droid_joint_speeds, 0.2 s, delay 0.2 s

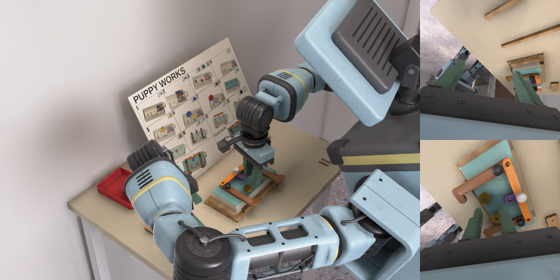R joints 121 -2 -89 86 90 -92 14, 446 94 80, -1 -1 -100, 96 -27 0, 30. L joints 139 65 -109 100 -53 91 -99, 436 321 128, -34 -37 -87, 75 -66 -1, 90. Torso joints 351. Base. Camera -161 980 1068, 50 -59 -63, -77 -64 -1

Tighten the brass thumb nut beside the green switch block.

[-0.01, 0.09, 0.00, 0.10, -0.04, 0.04, -1.94, 0.73, -0.01, 0.00, 0.00, 0.00, 0.00, -0.01, 0.00, 0.18, 0.002, 0.000, 0.000, 0.00]
